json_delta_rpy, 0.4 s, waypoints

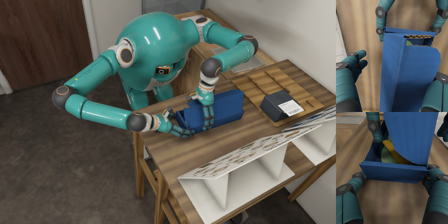R 478 -140 884, 8 88 -47, 100 -5 8, 103, tips 0 -58 146, 12 64 146, -12 61 146. L 516 -89 940, 9 -10 -99, -99 9 -10, 107, tips 0 63 145, 12 -61 147, -12 -61 147. Base. Camera 992 -602 1716, -54 40 -74, 53 84 7

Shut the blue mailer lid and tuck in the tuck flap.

{"right": {"position": {"x": -3.8, "y": 1.7, "z": -0.2}, "rotation": {"roll": 0.0, "pitch": -0.2, "yaw": 0.8}, "grip": 0.70, "thumb": {"thumb_x": 0.0, "thumb_y": 21.6, "thumb_z": 0.1}, "index": {"index_x": 0.0, "index_y": -29.1, "index_z": 1.7}, "middle": {"middle_x": 0.0, "middle_y": -24.3, "middle_z": 1.3}}, "left": {"position": {"x": 27.4, "y": -1.8, "z": 1.0}, "rotation": {"roll": -0.7, "pitch": -6.2, "yaw": 0.0}, "grip": 0.81, "thumb": {"thumb_x": 0.0, "thumb_y": -5.5, "thumb_z": 1.8}, "index": {"index_x": 0.0, "index_y": -0.4, "index_z": -0.1}, "middle": {"middle_x": 0.0, "middle_y": -0.3, "middle_z": 0.0}}, "base": {"forward": -0.2, "left": 0.0, "turn_left": 0.0}}
